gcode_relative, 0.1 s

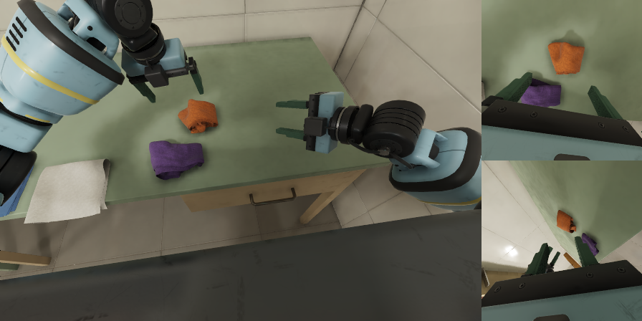R 495 -150 946, 65 63 -44, -57 1 -82, 50. L 598 91 963, 24 -11 -96, -2 -99 11, 110. Base. Head -8 58. Camera 187 -10 1280, 52 -7 -85, -14 -99 0

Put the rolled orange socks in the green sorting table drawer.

T2 G91 G1 X3.1 Y-4.4 Z-5.8 A0.3 B0.5 C1.0 S110.0
